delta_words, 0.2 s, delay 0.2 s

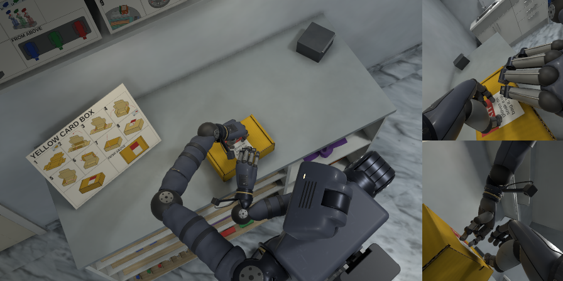R -2 1573 648, 26 42 87, -8 -89 46, 24, tips 15 27 124, 22 66 125, 4 66 125, -13 67 122, -27 69 109. L -36 1597 707, 0 100 0, -82 0 -57, 18, tips 15 -23 124, 16 -68 125, 7 -43 74, -10 -40 66, -21 -39 60. Base. Camera 2530, -8 91 41, 100 9 0

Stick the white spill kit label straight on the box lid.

R left 1 down 2 away 3 tipaway 0 open 1t499500501i500500500r500500500l500501500 L down 9 tipaway 0 open 4t499500500i499493501m500500500r499500500l500500499 B500500500
